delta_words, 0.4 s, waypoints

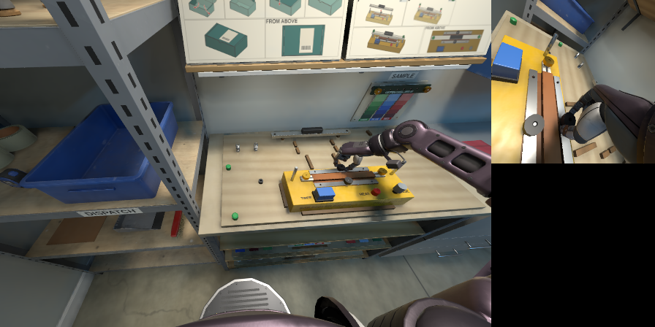R 337 441 374, 0 100 0, -81 0 58, 12, tips 13 22 104, 13 55 105, 6 38 58, -9 35 52, -18 34 47. Base. Camera 546, 0 75 66, 100 0 0

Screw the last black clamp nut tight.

R up 1 tipaway 0 open 5t492497500i506504500m500500499r500500499l500500500 B500501500
